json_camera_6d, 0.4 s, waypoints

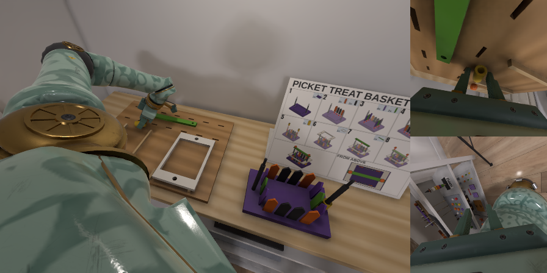R 241 770 419, 21 7 97, -37 93 1, 34. L -273 -60 762, -59 55 59, -1 73 -69, 36. Base. Head 54 47. Camera 1371, 0 -69 -73
{"right": {"position": [0.241, 0.770, 0.419], "rotation": [0.904, 0.364, -0.223, -0.370, 0.929, 0.013], "gripper": 0.034}, "left": {"position": [-0.273, -0.060, 0.762], "rotation": [0.806, 0.412, 0.425, -0.008, 0.726, -0.688], "gripper": 0.036}, "base": [0.000, 0.000, 0.000], "head": [0.938, 0.816]}

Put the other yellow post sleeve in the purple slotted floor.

{"right": {"position": [0.241, 0.770, 0.419], "rotation": [0.904, 0.364, -0.223, -0.370, 0.929, 0.014], "gripper": 0.034}, "left": {"position": [-0.273, -0.060, 0.762], "rotation": [0.745, 0.463, 0.481, -0.006, 0.726, -0.688], "gripper": 0.036}, "base": [0.000, 0.000, 0.000], "head": [0.938, 0.816]}
